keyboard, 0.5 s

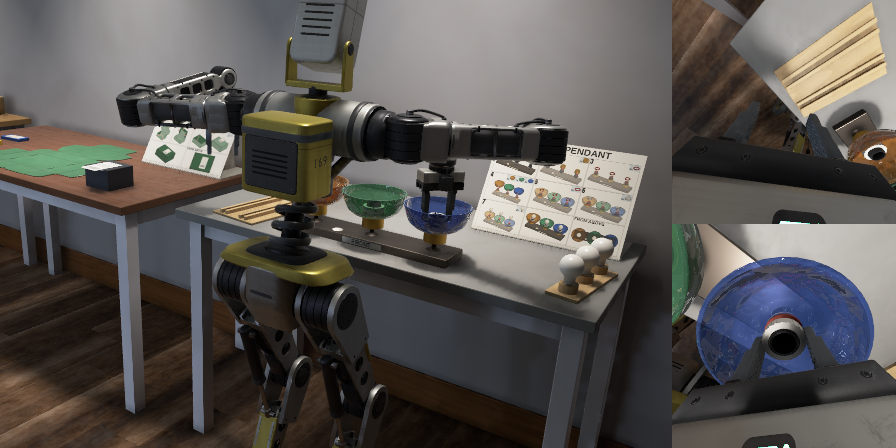R 281 484 1620, 0 100 0, 96 0 26, 54. L -310 402 1907, 0 100 0, 100 0 6, 66. Base. Camera 599, 1 30 95, 100 -5 0

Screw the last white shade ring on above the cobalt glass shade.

R> d1 f1 e53 x6
